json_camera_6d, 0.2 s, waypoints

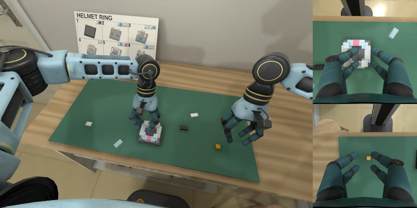R 252 102 451, -7 84 53, -98 -15 11, 27, tips 19 -22 131, 19 21 131, -19 22 131, -19 -22 131. L -45 78 545, -7 85 53, -98 -15 11, 27, tips 19 22 131, 19 -22 131, -19 -22 131, -19 22 131. Base. Head 10 53. Camera 1354, 0 -59 -80
{"right": {"position": [0.252, 0.102, 0.451], "rotation": [-0.170, 0.514, -0.841, -0.983, -0.152, 0.106], "gripper": 0.027, "thumb": [0.019, -0.022, 0.131], "index": [0.019, 0.021, 0.131], "middle": [-0.019, 0.022, 0.131], "ring": [-0.019, -0.022, 0.131]}, "left": {"position": [-0.045, 0.078, 0.545], "rotation": [-0.170, 0.511, -0.843, -0.983, -0.151, 0.106], "gripper": 0.027, "thumb": [0.019, 0.022, 0.131], "index": [0.019, -0.022, 0.131], "middle": [-0.019, -0.022, 0.131], "ring": [-0.019, 0.022, 0.131]}, "base": [0.000, 0.000, 0.000], "head": [0.175, 0.932]}

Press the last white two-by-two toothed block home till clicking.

{"right": {"position": [0.252, 0.102, 0.451], "rotation": [-0.170, 0.514, -0.841, -0.983, -0.153, 0.105], "gripper": 0.027, "thumb": [0.019, -0.022, 0.131], "index": [0.019, 0.022, 0.131], "middle": [-0.019, 0.023, 0.131], "ring": [-0.019, -0.022, 0.131]}, "left": {"position": [-0.049, 0.071, 0.536], "rotation": [-0.169, 0.510, -0.843, -0.983, -0.151, 0.106], "gripper": 0.027, "thumb": [0.019, 0.021, 0.131], "index": [0.019, -0.022, 0.131], "middle": [-0.019, -0.021, 0.131], "ring": [-0.019, 0.023, 0.131]}, "base": [0.000, 0.000, 0.000], "head": [0.177, 0.932]}
